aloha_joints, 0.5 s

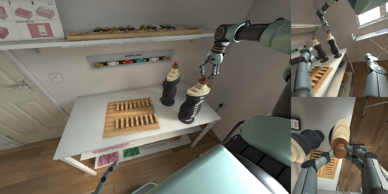R joints -20 123 70 127 -81 163, 453 -624 455, 0 0 -100, -100 0 0, 24, tips 0 -21 145, 12 22 147, -12 20 146. L joints -50 6 138 -82 77 154, 195 17 309, 15 -99 5, -90 -16 -40, 126, tips 0 75 145, 12 -74 147, -12 -74 147. Torso joints 796. Base. Head -26 43. Camera 125 -37 783, 66 -32 -68, -44 -90 0
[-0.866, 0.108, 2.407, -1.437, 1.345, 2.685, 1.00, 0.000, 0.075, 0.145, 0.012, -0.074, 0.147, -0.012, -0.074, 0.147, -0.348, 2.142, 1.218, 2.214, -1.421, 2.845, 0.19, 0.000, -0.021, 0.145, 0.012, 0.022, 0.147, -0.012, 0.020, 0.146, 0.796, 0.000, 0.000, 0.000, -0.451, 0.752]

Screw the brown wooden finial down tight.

[-0.866, 0.108, 2.407, -1.437, 1.345, 2.685, 1.00, 0.000, 0.075, 0.145, 0.012, -0.074, 0.147, -0.012, -0.074, 0.147, -0.349, 2.144, 1.221, 2.212, -1.421, 2.162, 0.32, 0.000, -0.029, 0.145, 0.012, 0.028, 0.147, -0.012, 0.029, 0.146, 0.796, 0.000, 0.000, 0.000, -0.450, 0.752]
